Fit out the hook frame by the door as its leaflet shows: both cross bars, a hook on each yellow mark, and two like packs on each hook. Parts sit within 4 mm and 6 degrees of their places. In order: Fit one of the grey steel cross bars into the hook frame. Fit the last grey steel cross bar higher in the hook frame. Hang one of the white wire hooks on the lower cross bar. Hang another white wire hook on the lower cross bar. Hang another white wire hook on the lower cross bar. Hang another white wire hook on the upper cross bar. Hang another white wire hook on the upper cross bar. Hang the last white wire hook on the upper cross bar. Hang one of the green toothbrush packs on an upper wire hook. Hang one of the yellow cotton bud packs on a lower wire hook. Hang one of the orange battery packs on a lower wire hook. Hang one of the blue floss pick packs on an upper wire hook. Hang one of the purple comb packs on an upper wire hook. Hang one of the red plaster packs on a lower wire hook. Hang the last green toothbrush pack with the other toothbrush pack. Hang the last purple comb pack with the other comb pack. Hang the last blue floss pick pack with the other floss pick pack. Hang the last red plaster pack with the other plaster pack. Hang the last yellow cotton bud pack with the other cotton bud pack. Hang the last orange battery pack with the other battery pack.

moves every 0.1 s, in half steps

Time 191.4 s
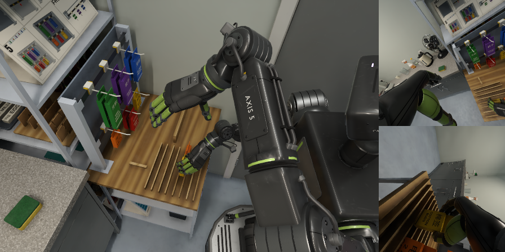C553 R504737376431570518474500404046t515517624i521578625m504578625r488572622l472574610e612724395 L501616342500600500600500497096t515512623i521394624m504394625r487393622l472396602e538591269

R484440522e462502520
R473446540e450498530
R461458562e447492546
R457472582t501515498i500489499e452484555
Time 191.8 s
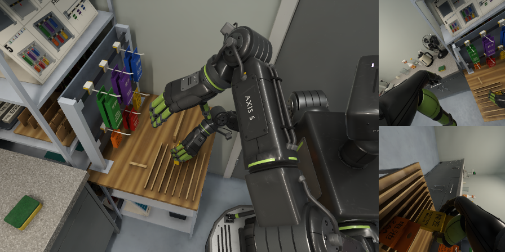C553 R499728385431570518474500404046t515517624i521578625m504578625r488571622l472574610e603723402 L501616342500600500600500497096t515512623i521394624m504394625r487393622l472396602e538591269

R461482595e460480556
R466486600e468478553
R468488602t501515498i500490499m500495500e469476549
R468490600t501514498i500491499e468476545
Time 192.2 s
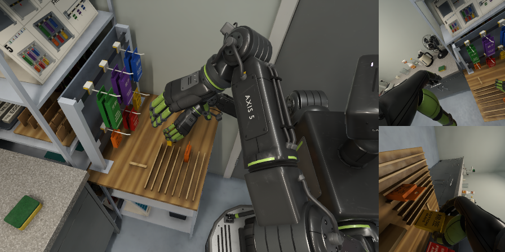C553 R490725409431570518474499403047t515516624i521577626m504578625r488571622l472574610e595718414 L501616342500600500600500497096t515512623i521394624m504394625r487393622l472396602e538591268

R469494598t501513498m500496499
R470498600t501512499i499492499
R470500602t501511499
R470500602
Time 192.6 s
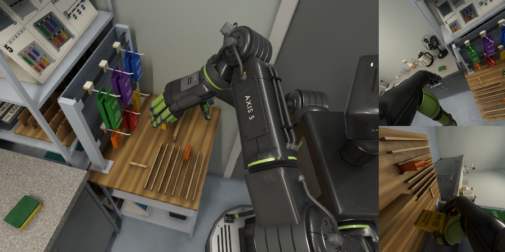C553 R483725431431570518474499403047t515516625i521577626m504578625r488571622l472574610e588712423 L501616342500600500600500497096t515512623i521394624m504394625r487393622l472396602e538591268

R467500596m501497499
R462498589t500511498i500493499
R455496573
R455494551
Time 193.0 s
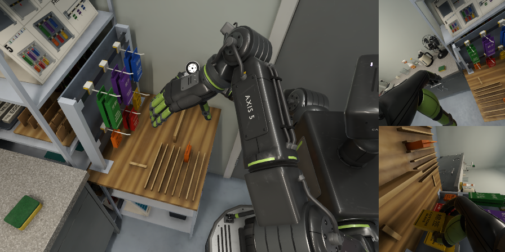C553 R475725448431570518474499403047t515516624i521577626m504578625r488571622l472574610e576704430 L501616342500600500600500497096t515512623i521394624m504394625r487393622l472396602e538591268

R465494528t501513498i500491499m500496500
R480494513t501515498
R491494503
Rm500495499
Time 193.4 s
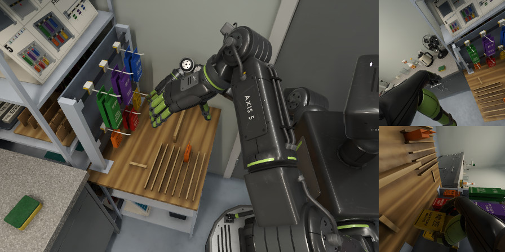C553 R469725452431570518474499403047t515516624i521578626m504579626r488571622l472574610e569700431 L501616342500600500600500497096t515512623i521394624m504394625r487393622l472396602e538591268

Rt501514498
hold
R500498498t501512499
R496498499500500502500
R490496500499500504500m500496499
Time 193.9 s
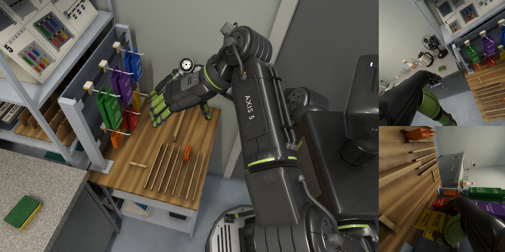C553 R469725452431570518474499403047t515516625i521577626m504578625r488571622l472574610e569699431 L501616342500600500600500497096t515512623i521394624m504394625r487393622l472396602e538591268

R484494501i500492499
R477494502500500502500t501511498i500493499
R473500505
R473506505t501510499m500497499
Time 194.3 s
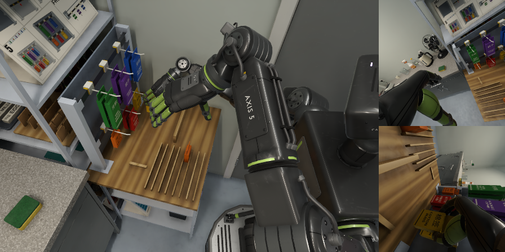C553 R464725453430569518474498403047t515516625i522577626m504578625r488571622l472574610e563697430 L501616342500600500600500497096t515512623i521394624m504394625r487393622l472396602e538591268

R471502505t501512499
R473498505t501513498i499492499m500496499
R477494504t501514498
R484496501
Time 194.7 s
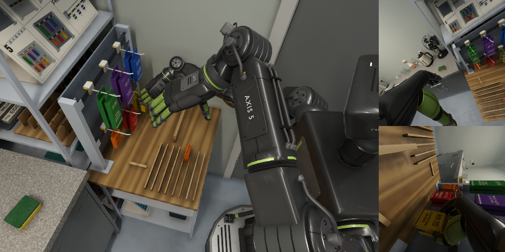C553 R457726455430569518474498403047t516516624i521577626m504578625r488571622l472574610e556692429 L501616342500600500600500497096t515512623i521394624m504394625r487393622l472396602e538591268

R492498501
R496500499
hold
hold
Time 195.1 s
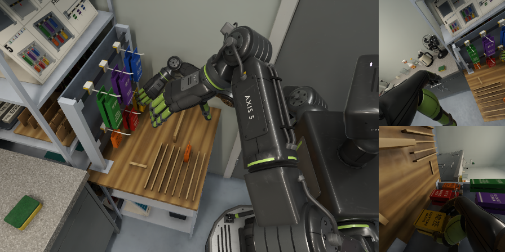C553 R455726455430569518474498403047t516516624i521577626m504578625r488571622l472574610e554690429 L501616342500600500600500497096t515512623i521394624m504394625r487393622l472396602e538591268

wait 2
R502496498500500498500t500509499i500494499m500497499
Rt500503500i500498500m500499500
Rt500499500i500501500m500501500r500501500l500501500
R505494497500500502500t500497500i500503500m500503500r500504500l500504500
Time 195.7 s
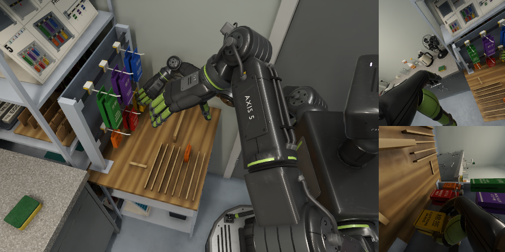C553 R455726456431570518474499403049t515515625i521578626m504579625r488571622l472574610e553689429 L501616342500600500600500497096t515512623i521394624m504394625r487393622l472396602e538591268

R511490496t500495500i500505500m500505500r500506500l500506500
R517484495t500498500i500502500m500502500r500508500l500507500
R529478487t500495500i500505500m500504500r500511500l500509500
R543474475t500497500i500503500l500507500
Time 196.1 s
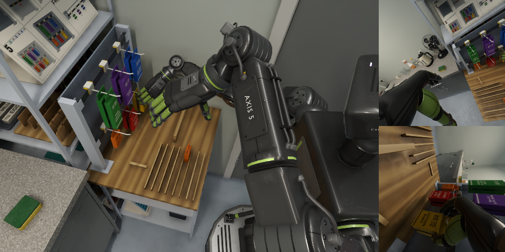C553 R458724455430569518474498403057t515511625i521582626m504583625r488580622l472583610e558693430 L501616342500600500600500497096t515512623i521394624m504394625r487393622l472396602e538591268

R560482458
R573492442
R579498431e586558485
R582502427e585552478
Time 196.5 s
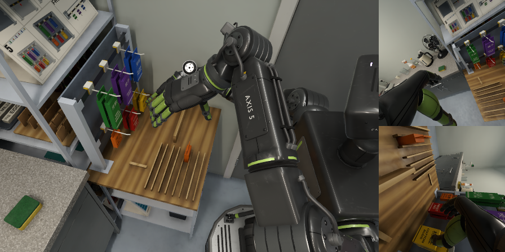C553 R473722444430569518474499403061t515508625i521585626m504585625r488586622l472587610e575704429 L501616342500600500600500497096t515512623i521394624m504394625r487393622l472396602e538591268

R584506423e588544475
R584506423500500498500e586536472
R584506423e583532468
R582508423
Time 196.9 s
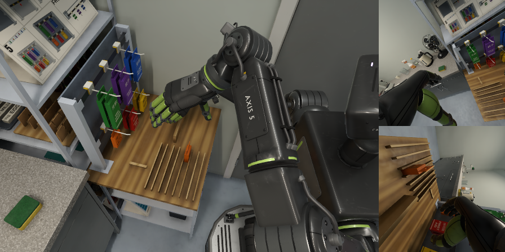C553 R491723427431570519473499404061t515508625i521585626m504585625r488586622l472587610e594713423 L501616342500600500600500497096t515512623i521394624m504394625r487393622l472396602e538591268

R580512423
R579514420
R573518419
R569524417e576514438
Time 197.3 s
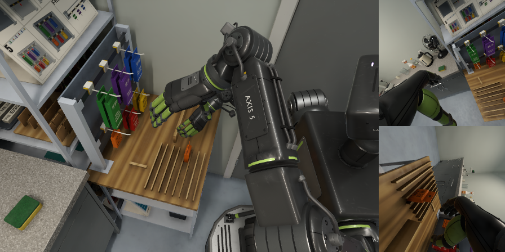C553 R507726411431570519473499404062t515508625i521585626m504585625r488586622l472587610e612717413 L501616342500600500600500497096t515512623i521394624m504394625r487393622l472396602e538591268

R563532418e571512433
R551538426e562506436
R530542444502500498500e539504450
R508542465e516504466
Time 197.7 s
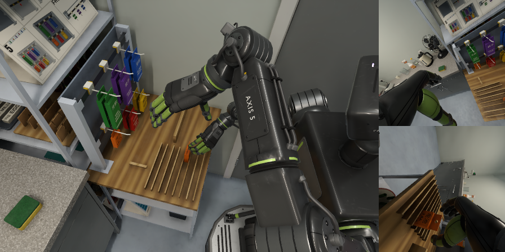C553 R518735396431570519473500404062t515508625i521585626m504585625r488586622l472587610e625719400 L501616342500600500600500497096t515512623i521394624m504394625r487393622l472396602e538591268

R493532484
R489520496
R492508501
R498500500
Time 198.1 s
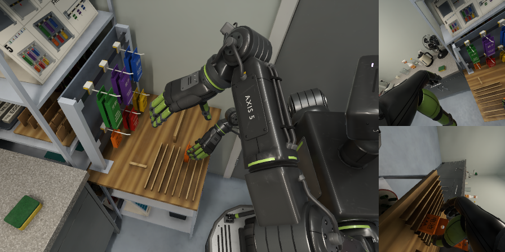C553 R516740394431570519473500404062t515508625i521585626m504585625r488586622l472587610e624720398 L501616343500600500600500497096t515512623i521394624m504394625r487393622l472396602e538591269

hold
hold
R496504499
R489510502
